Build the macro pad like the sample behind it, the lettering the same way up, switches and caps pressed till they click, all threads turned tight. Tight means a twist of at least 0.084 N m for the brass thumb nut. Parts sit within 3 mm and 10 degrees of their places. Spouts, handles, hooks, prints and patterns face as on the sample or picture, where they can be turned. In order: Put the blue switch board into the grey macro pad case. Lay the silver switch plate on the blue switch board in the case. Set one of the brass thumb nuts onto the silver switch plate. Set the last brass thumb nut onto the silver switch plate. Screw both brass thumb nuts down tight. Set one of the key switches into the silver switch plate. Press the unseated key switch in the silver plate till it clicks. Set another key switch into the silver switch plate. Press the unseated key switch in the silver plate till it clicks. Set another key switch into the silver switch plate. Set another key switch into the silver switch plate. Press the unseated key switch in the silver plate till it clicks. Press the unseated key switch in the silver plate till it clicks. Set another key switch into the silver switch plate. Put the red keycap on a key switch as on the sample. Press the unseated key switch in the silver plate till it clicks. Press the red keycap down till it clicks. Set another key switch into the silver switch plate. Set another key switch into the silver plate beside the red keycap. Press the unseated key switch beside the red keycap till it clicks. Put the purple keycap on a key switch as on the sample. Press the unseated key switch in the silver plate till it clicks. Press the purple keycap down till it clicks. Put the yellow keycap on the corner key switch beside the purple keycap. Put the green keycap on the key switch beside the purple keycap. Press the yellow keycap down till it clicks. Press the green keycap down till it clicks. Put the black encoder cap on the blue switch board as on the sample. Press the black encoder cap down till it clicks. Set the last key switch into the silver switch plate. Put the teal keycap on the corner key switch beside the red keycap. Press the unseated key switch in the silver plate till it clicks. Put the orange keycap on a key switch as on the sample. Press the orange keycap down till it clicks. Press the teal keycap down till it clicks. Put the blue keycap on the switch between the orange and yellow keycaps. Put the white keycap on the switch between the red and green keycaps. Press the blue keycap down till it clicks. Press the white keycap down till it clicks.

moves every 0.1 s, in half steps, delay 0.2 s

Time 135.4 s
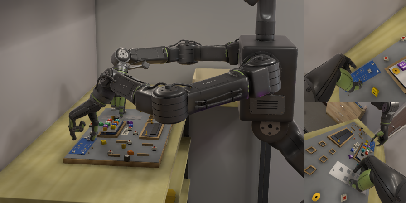C515 R471635719502600501495501400012t515528624i515565625m507543569r490541562l478540556e536586772 L443631639498600500599502486028t515483624i515423626m506456574r490459566l478461559e512586571

Rt500504500i501495500
Ri500496500
Rt499504500i500496500
Rt499504500i500496500
Rt500504500i501496500
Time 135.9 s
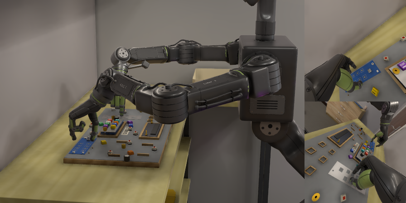C515 R471635719502600501495501400003t515533624i516559625m507543574r490540566l478539560e536585772 L443631639498600500599502486028t515483624i515423626m506456574r490459566l478461559e512586571

Rt500504500i500495500
Rt500504500i500495500
R508496499t500492500i499509500 L502496501500506500500t500488500i500513500
R524496499500500497500t500491500 L502494504500520500500
R541496498499500492500 L502490507500534500500t500489500i500507500
